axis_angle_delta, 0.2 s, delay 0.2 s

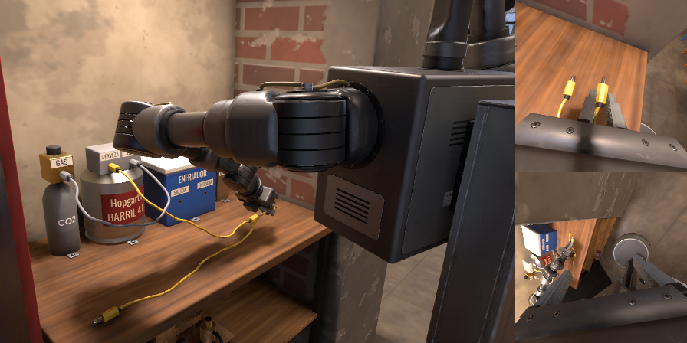R 252 -356 491, 27 28 -92, -59 -71 -39, 110. L 531 -16 67, 26 -65 -71, -92 -38 2, 18. Camera -338 617 534, 79 -53 -31, -55 -84 5

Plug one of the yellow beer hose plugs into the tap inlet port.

right position: 0.0 0.0 0.0
left position: 5.6 -0.6 3.3; rotation: -0.10 0.16 0.98 25.6; gripper: 0.0
